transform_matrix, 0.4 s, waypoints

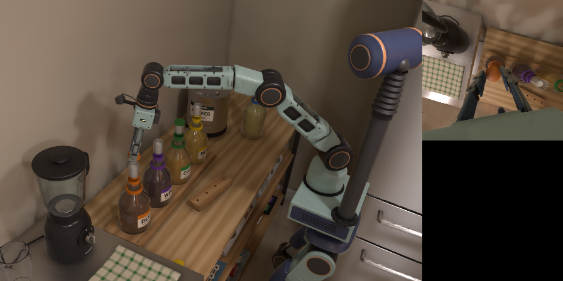R 600 370 358, 17 12 -98, 54 -84 -1, 40. Base. Camera -101 1319 1219, 34 -75 -56, -88 -47 9
matrix: 0.823 0.542 0.168 0.600 0.529 -0.840 0.117 0.370 0.205 -0.008 -0.979 0.358; gripper: 0.040
base: 0.000 0.000 0.000

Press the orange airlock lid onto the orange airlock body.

matrix: 0.823 0.542 0.168 0.601 0.529 -0.840 0.117 0.370 0.205 -0.007 -0.979 0.325; gripper: 0.032
